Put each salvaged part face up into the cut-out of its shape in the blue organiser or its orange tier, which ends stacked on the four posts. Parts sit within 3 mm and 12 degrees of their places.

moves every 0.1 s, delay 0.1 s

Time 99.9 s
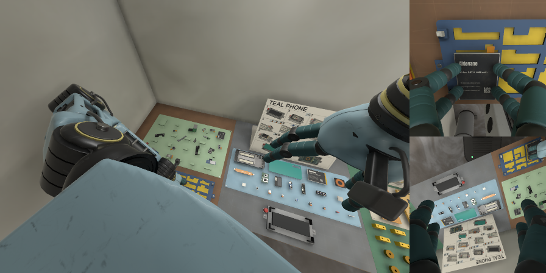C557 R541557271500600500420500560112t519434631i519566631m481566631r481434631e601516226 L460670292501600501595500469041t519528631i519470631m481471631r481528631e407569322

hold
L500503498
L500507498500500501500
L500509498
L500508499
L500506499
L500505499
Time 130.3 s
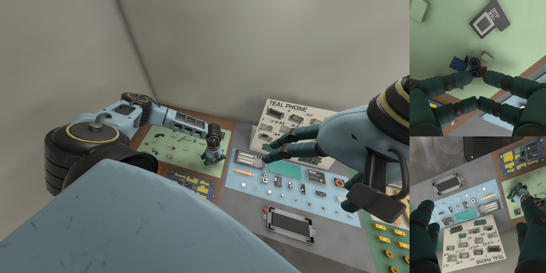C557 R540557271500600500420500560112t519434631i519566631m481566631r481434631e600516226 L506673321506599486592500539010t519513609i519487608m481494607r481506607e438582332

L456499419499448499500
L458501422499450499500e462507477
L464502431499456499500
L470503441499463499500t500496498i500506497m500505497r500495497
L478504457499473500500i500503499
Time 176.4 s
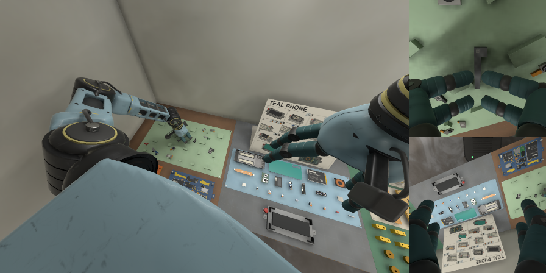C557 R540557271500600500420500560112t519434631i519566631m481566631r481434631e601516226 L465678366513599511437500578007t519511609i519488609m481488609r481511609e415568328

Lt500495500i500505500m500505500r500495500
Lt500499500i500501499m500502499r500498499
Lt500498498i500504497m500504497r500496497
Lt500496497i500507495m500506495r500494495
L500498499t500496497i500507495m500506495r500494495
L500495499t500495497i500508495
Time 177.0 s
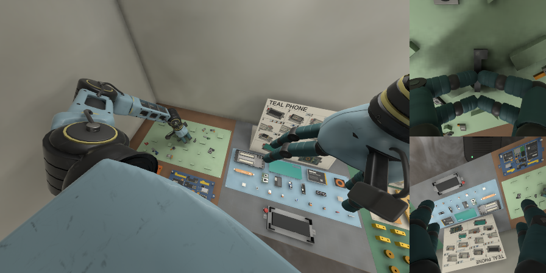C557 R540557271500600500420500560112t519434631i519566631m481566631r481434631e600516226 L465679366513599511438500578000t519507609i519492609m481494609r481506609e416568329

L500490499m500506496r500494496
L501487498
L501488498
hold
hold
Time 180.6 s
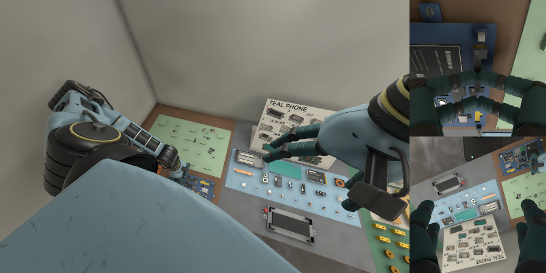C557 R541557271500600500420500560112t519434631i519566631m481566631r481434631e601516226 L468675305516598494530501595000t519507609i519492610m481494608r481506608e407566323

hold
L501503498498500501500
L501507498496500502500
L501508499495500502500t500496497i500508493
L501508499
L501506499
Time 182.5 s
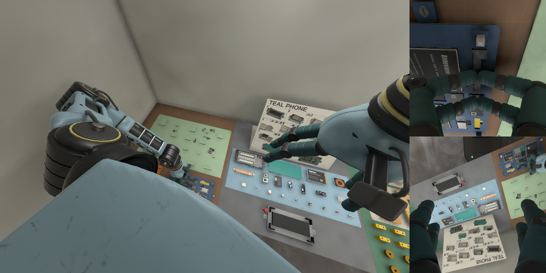C557 R540557271500600500420500560112t519434631i519566631m481566631r481434631e601516226 L468678305514598489530506595000t519507609i519492609m481494608r481506608e410568325

L500499499t500503500i500496500m500497500r500503500
Lt500504500m500496500r500504500
Lr500504500
Li500499500
hold
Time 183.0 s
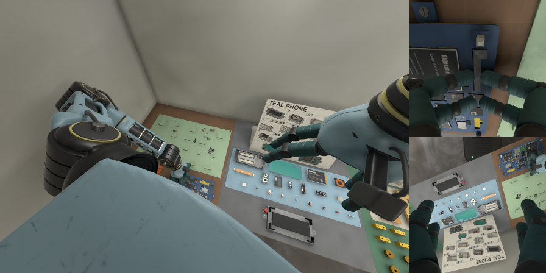C557 R540557271500600500420500560112t519434631i519566631m481566631r481434631e601516226 L468678305514598489530506595006t519511609i519489609m481490608r481510609e410568325

Lm500499500
L500499499
L500496499
L500491500t500502500i500498499m500498500r500502500
L504487506501501500500
L510483515
L520483532501503500500i500499500
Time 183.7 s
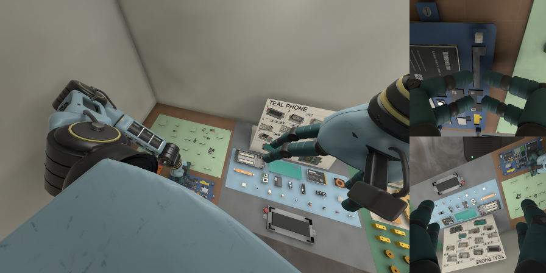C557 R540557271500600500420500560112t519434631i519566631m481566631r481434631e601516226 L469676306514598489530506595009t519513609i519487609m481488609r481512609e409567324

L530483547501503500500
L539484561502505499500
L545484570502505499500
L548485575502505499500e534503521
L549486577502505499500e540504522
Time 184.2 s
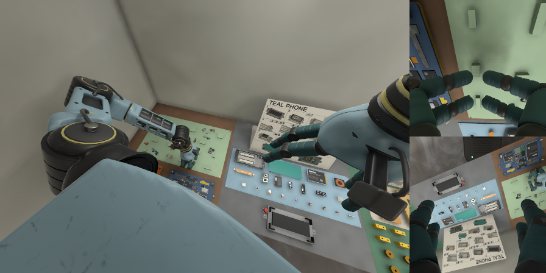C557 R541557271500600500420500560112t519434631i519566631m481566631r481434631e601516226 L481670326514599490535504594010t519513609i519487609m481487609r481513609e413566328

L548488576503505498500e544505521
L546490572503505498500
L541493564503504498500
L534495554503503499500
L525498539502502499500
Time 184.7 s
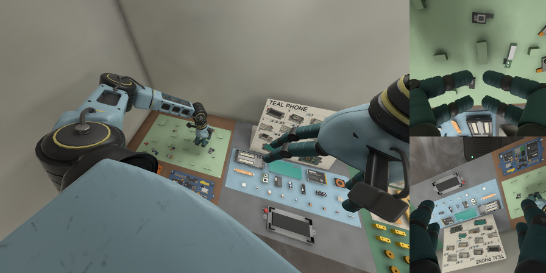C557 R540556271500600500420500560112t519434631i519566631m481566631r481434631e600516226 L498666354515598491541502591010t519513609i519487609m481487609r481513609e429568335

L517501526
L509502514
hold
hold
hold
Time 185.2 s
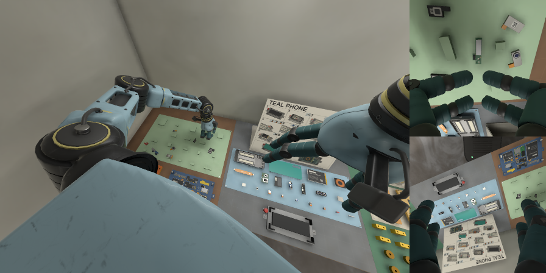C557 R540556271500600500420500560112t519434631i519566631m481566631r481434631e600516226 L504667363516598492543501590010t519513609i519487609m481487609r481513609e438571337

hold
L499505499
L498511500
L497519501
L496524501
L496525500501500500500
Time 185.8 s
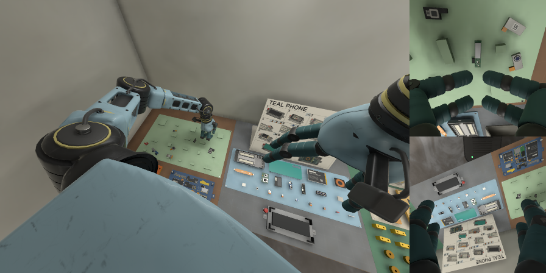C557 R540556271500600500420500560112t519434631i519566631m481566631r481434631e600516226 L504669363516598492543500590010t519513609i519487609m481487609r481513609e439572336

L497522500
L499517499
L500512499t500495500i500505500m500504500r500495500
L500508498
L500504499t500495500m500504500
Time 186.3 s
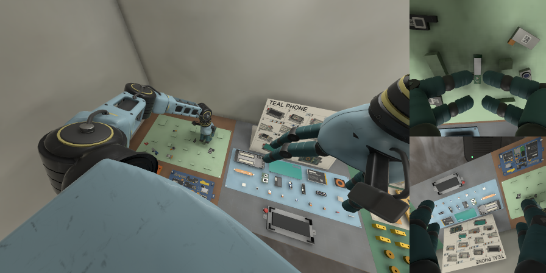C557 R540556271500600500420500560112t519434631i519566631m481566631r481434631e600516226 L503678363516598493543500590009t519512609i519487609m481488609r481512609e442577335

Lt500495500i500505500m500505500r500495500
Lt500496500i500505500r500495500
Lm500504500
Lt500499498i500503497m500501498r500499498
L500499498t500497496i500505495m500504496r500497496
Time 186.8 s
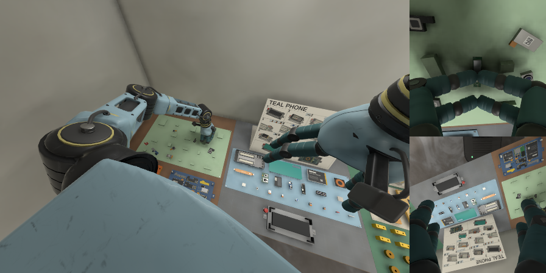C557 R540556271500600500420500560112t519434631i519566631m481566631r481434631e600516226 L503679364516598493543500590000t519507610i519492610m481493609r481506609e443577335

L500496498t500495495i500507493m500506494r500495494
L500491499t500495496i500507494
L500487499m500505497
L500488499r500495497
hold
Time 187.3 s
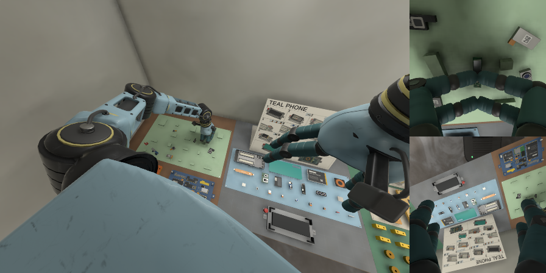C557 R540556271500600500420500560112t519434631i519566631m481566631r481434631e600516226 L503677363516598493543500590000t519507609i519492609m481494607r481506607e442576335

hold
hold
hold
L499497495500505500500
L498494490500512500500
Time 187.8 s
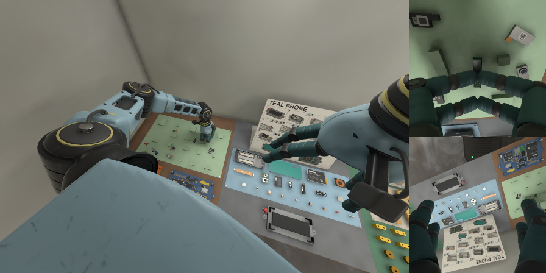C557 R540556271500600500420500560112t519434631i519566631m481566631r481434631e600516226 L503675363516598493543500590000t519507609i519492609m481494608r481506608e441575335

L497494482500522500500
L496494475500531500500
L495495467500542500500
L494495461499550500500
L493495457499555501500e499494502
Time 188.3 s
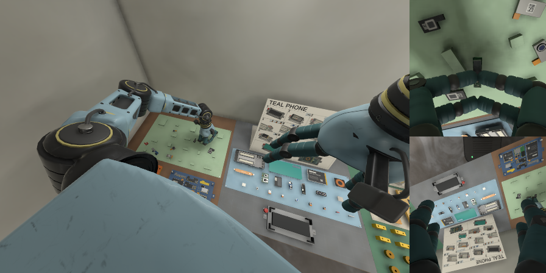C557 R540556271500600500420500560112t519434631i519566631m481566631r481434631e600516226 L502674356513599488571499570000t519507609i519492609m481494608r481506608e439574336

L493496455499557501500
L493496454499558501500
L493497453499559500500
L493497454499559500500
L493498453499559501500
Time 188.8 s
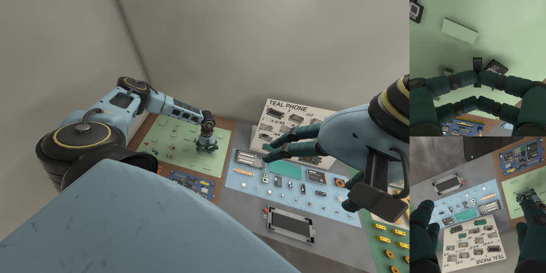C557 R540557271500600500420500560112t519434631i519566631m481566631r481434631e600516226 L498672339500598483600500501000t519507609i519492609m481494608r481506608e438572336

L493499453499559501500
L493500453499559501500e514499503
L492500453500559501500
L493501453500559501500
L492501453500558501500
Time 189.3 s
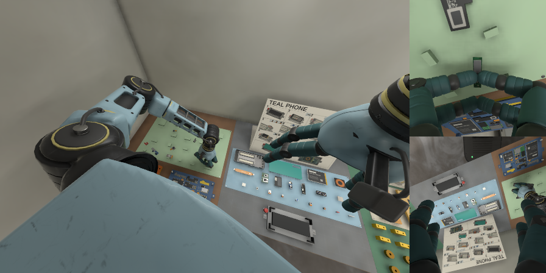C557 R540556271500600500420500560112t519434631i519566631m481566631r481434631e600516226 L495672321487598488571501430000t519507609i519492609m481494608r481506608e442572337

L493502453499558501500
L492502454499556501500
L493502457499553501500
L493502463500546501500
L494502469500539500500
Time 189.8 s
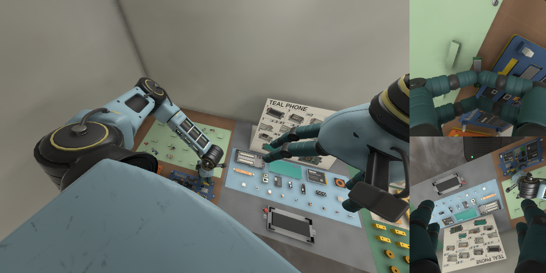C557 R540556271500600500420500560112t519434631i519566631m481566631r481434631e600516226 L492673305481598500504501400000t519507609i519492609m481494608r481506608e449574337

L495503477500528500500
L497504483499519500500
L498504490500511500500
hold
L499501498500502500500
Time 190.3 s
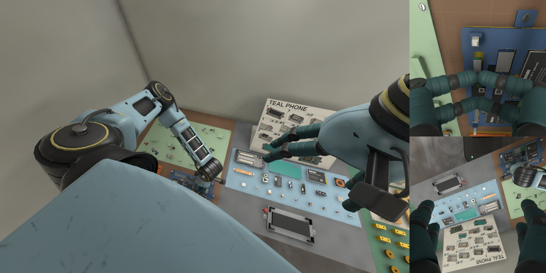C557 R540556271500600500420500560112t519434631i519566631m481566631r481434631e600516226 L491674297482598506471501404000t519507609i519492609m481494608r481506608e455576336

hold
hold
hold
L500503499501500500500
L500507499
L500509499
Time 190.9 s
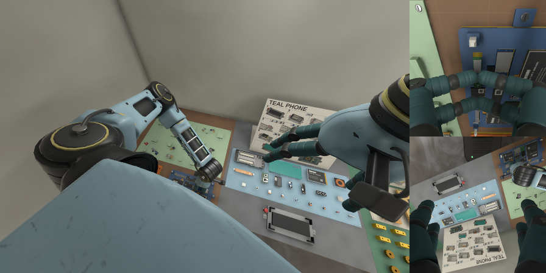C557 R540556271500600500420500560112t519434631i519566631m481566631r481434631e600516226 L491675297482598507470501405000t519507609i519492609m481494608r481506608e456576336

L500508500
L499506500
L499505499
hold
hold
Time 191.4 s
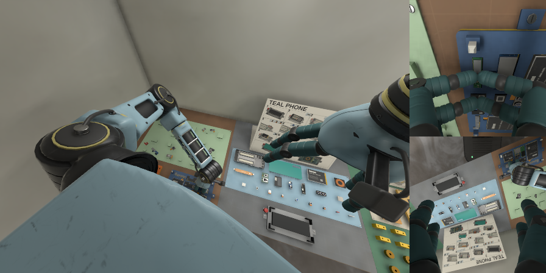C557 R540556271500600500420500560112t519434631i519566631m481566631r481434631e600516226 L491678297482598507470502405000t519507609i519492609m481494608r481506608e456578335

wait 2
L499499499
hold
L499500499t500497498i500506495m500504497r500496497
Lt500499499i500502498m500501499r500499499
L500500499t500501500i500499500m500499500r500501500
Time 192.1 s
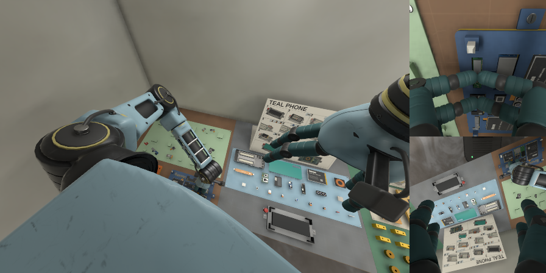C557 R540556271500600500420500560112t519434631i519566631m481566631r481434631e600516226 L491678297482598507470502405000t519507609i519492609m481494608r481506608e456578335

L500499499t500504500i500496500m500497500r500503500
Lt500505500i500495500m500496500r500504500
Li500497500
Lr500503500
Lm500498500
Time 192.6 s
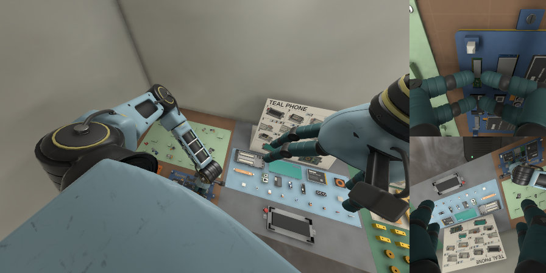C557 R540556271500600500420500560112t519434631i519566631m481566631r481434631e600516226 L491678297482598507470502405007t519511609i519488609m481490608r481509608e456578335

Lm500498501r500502501
hold
L499496499e502495502
L498492499t500506501i500494501m500493501r500507501
L492487500500500499500t500508500i500492500m500492500r500508500
L482485502t500507500i500493500m500493500r500507500e475491505
L465485506500500498500e451491503
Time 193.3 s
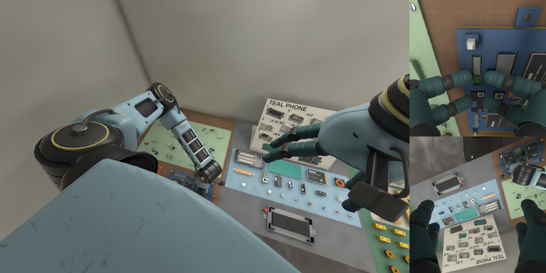C557 R540556271500600500420500560112t519434631i519566631m481566631r481434631e600516226 L490676297482598507470502405016t519516609i519484609m481484609r481516609e456577336

L447486509499500497500e427490497
L431487511498500496500e404484487
L421487512498500495500e391477473
L415487513498500495500e389467458
L413488514499500496500e398456449
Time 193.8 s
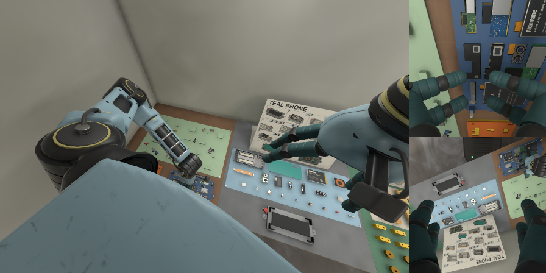C557 R540557271500600500420500560112t519434631i519566631m481566631r481434631e600516226 L472671301487599505470501405023t519520609i519480609m481480609r481519609e429572334

L412488514499500496500
L411489514500500496500
L411490515499500496500
L412492514499500496500
L415493514499500496500
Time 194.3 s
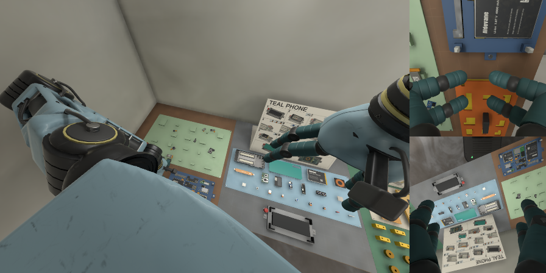C557 R541557271500600500420500560112t519434631i519566631m481566631r481434631e601516226 L439667307493600502470500404023t519520609i519480609m481480609r481519609e396553314

L419494513499500496500
L429495511499500496500
L441496510
L457498508500500498500
L471501506
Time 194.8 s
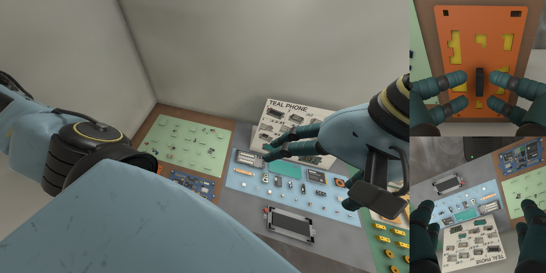C557 R541557271500600500420500560112t519434631i519566631m481566631r481434631e601516226 L409665312499600500470500405023t519520609i519480609m481480609r481519609e390537302

L483502503
hold
hold
hold
hold
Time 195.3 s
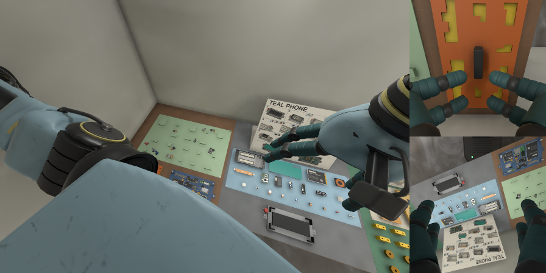C557 R541557271500600500420500560112t519434631i519566631m481566631r481434631e601516226 L402666313500600500470500405023t519520609i519480609m481480609r481519609e391536303

hold
hold
L501499498
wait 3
L504507497
L508514495
L511524494
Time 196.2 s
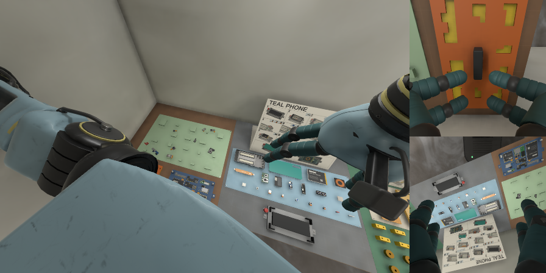C557 R541557271500600500420500560112t519434631i519566631m481566631r481434631e601516226 L402667313500600500470500405023t519520609i519480609m481480609r481519609e391536303

L511529495500500499500
L509527496
L505521498t500495500i500505500m500505500r500495500
L502513499
L501507498i500505500r500495500
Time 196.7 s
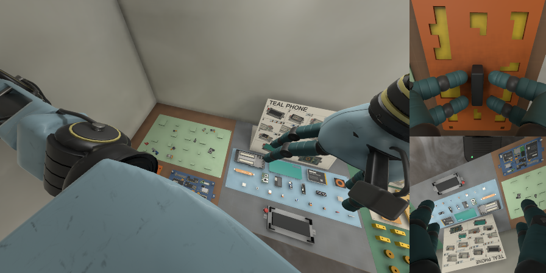C557 R541557271500600500420500560112t519434631i519566631m481566631r481434631e601516226 L406676312500600500470500405019t519518609i519482609m481482609r481518609e391546307

Lt500495500i500505500m500505500r500495500
Lt500495500i500505500m500505500r500495500
L500500499t500495500i500499500m500502500r500495500
Lt500499499i500503498m500502498r500498498
Lt500497496i500508494m500507494r500494494
Lt500495494i500513491m500512491r500490491
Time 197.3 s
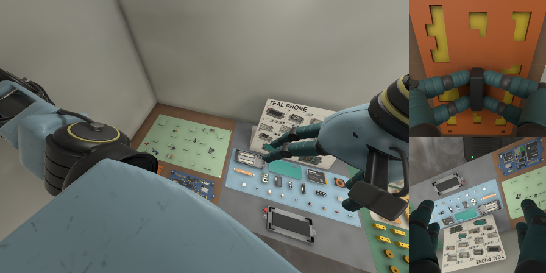C557 R541557271500600500420500560112t519434631i519566631m481566631r481434631e601516226 L405678312500600500470500405011t519512609i519486609m481486609r481512609e392547308

L500498499t500494495
L500495499
L500489498i500510493m500510493
L501486498
L501487498
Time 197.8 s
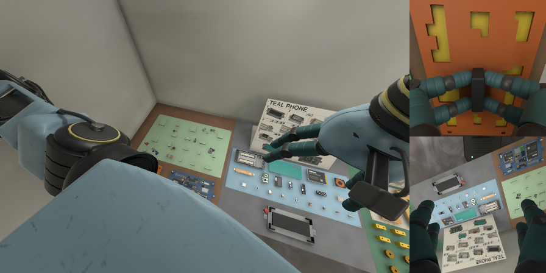C557 R541557271500600500420500560112t519434631i519566631m481566631r481434631e601516226 L406676312500600500470500405008t519512608i519488608m481487608r481512608e392547307

hold
hold
hold
hold
hold
L506495496
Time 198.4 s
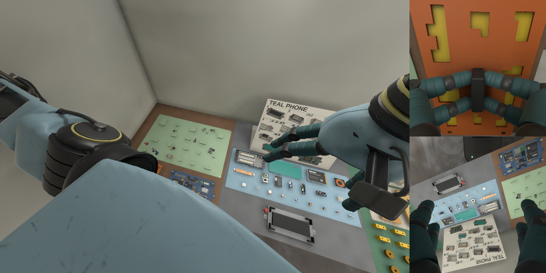C557 R541557271500600500420500560112t519434631i519566631m481566631r481434631e601516226 L406674312500600500470500405008t519512608i519488608m481487608r481512608e391544306

L513491494
L528486490
L542485486
L558486481
L570489477
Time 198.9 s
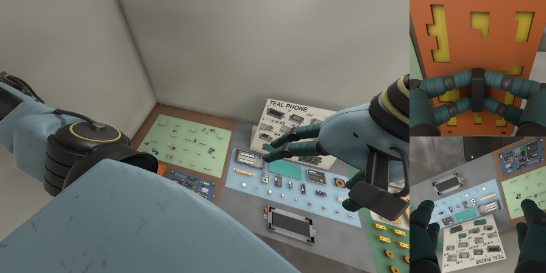C557 R541557271500600500420500560112t519434631i519566631m481566631r481434631e601516226 L414670309500600500470500405008t519512608i519488608m481487608r481512608e390543304

L578492476
L583495474
L584496474
L584497473500499499500
L582497474
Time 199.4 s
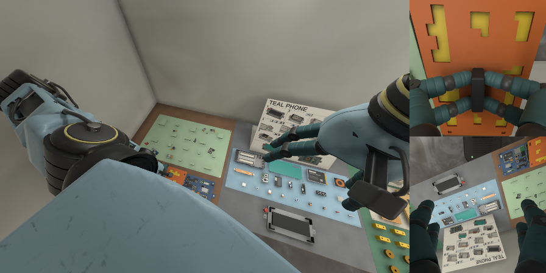C557 R541557271500600500420500560112t519434631i519566631m481566631r481434631e601516226 L444668300500600500470500405008t519512608i519488608m481487608r481512608e395553313

L577497474e556551537
L568498477e554546528
L556499480e547539518
L541501485e537528512
L528502489e527520506
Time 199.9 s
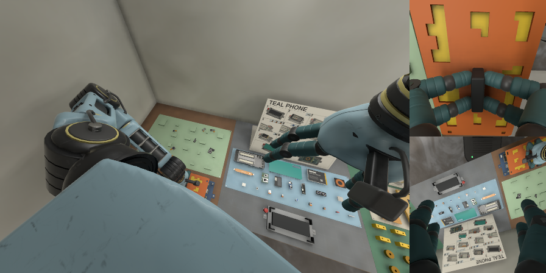C557 R540556271500600500420500560112t519434631i519566631m481566631r481434631e600516226 L470668291500600500471500404008t519512608i519488608m481487608r481512608e415571327

L515502493
L507501496
hold
hold
hold
hold
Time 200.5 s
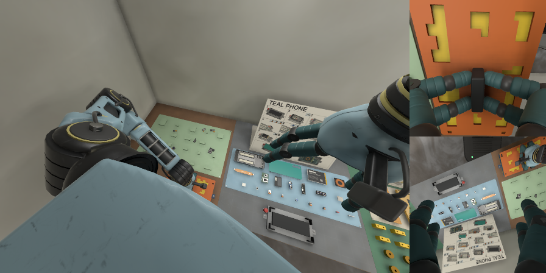C557 R540557271500600500420500560112t519434631i519566631m481566631r481434631e600516226 L476669290501600500471500404008t519512608i519488608m481487608r481512608e422577329

hold
hold
L499499500
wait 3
L500500499501500501500
L500502499
L500504500
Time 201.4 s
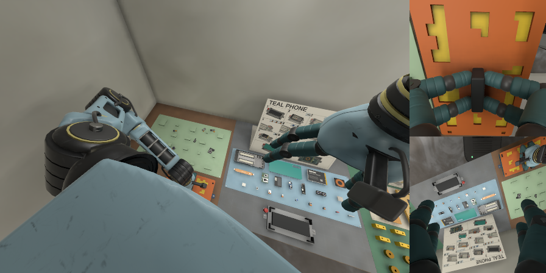C557 R540557271500600500420500560112t519434631i519566631m481566631r481434631e600516226 L476669290501600500471500404008t519512608i519488608m481487608r481512608e421576329

L501506500
L500506499
L500507499
L500507499
L500507499
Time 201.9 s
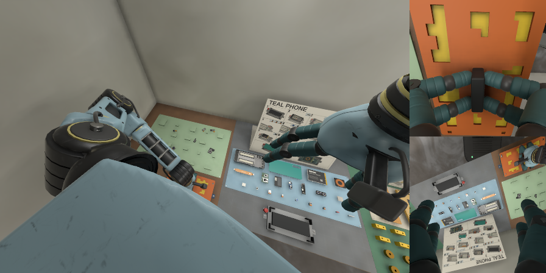C557 R540557271500600500420500560112t519434631i519566631m481566631r481434631e600516226 L476671290500600500471500404008t519512608i519488608m481487608r481512608e423578329

L500507499
hold
hold
hold
hold
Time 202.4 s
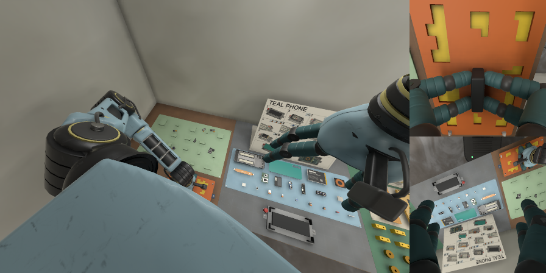C557 R540557271500600500420500560112t519434631i519566631m481566631r481434631e600516226 L476674290500600500471500404008t519512608i519488608m481488608r481512608e423579329

Lt500497498i500505497m500505497r500495497
Lt500501500i500501500m500501500r500501500
Lt500502500i500498500m500498500r500502500
Lt500504500i500496500m500496500r500504500
Lt500504500i500495500m500495500r500504500
hold
Lt500502500i500497500r500503500
L500499499t500502500i500498500m500498500
Lt500501500r500502500
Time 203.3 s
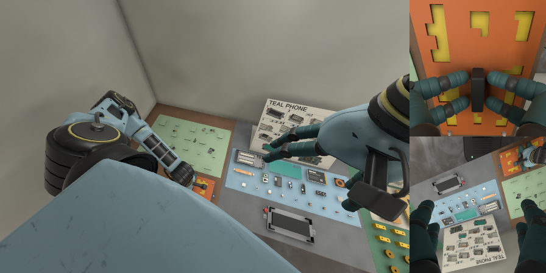C557 R540557271500600500420500560112t519434631i519566631m481566631r481434631e600516226 L476674290500600500471500404020t519518608i519482608m481482609r481518608e423579329

Lt500501501
hold
L500499498
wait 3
L500492499
L499485500500498500500
L493479507500490500500
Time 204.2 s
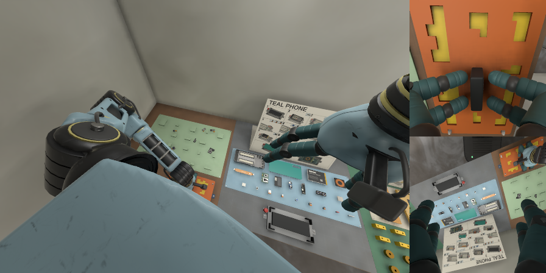C557 R540557271500600500420500560112t519434631i519566631m481566631r481434631e600516226 L476673290500600500471500404022t519519609i519481609m481481609r481519609e423579329

L484478514501480501500t500499500r500499500
L471484527501465502500t500498499i500503499m500503499r500497499
L461491536500453503500t500498500i500502500m500503500r500497500
L453496544500444504500t500497498i500504498m500504498r500496498
L450499547499440504500t500500501i500500501m500500501r500500501
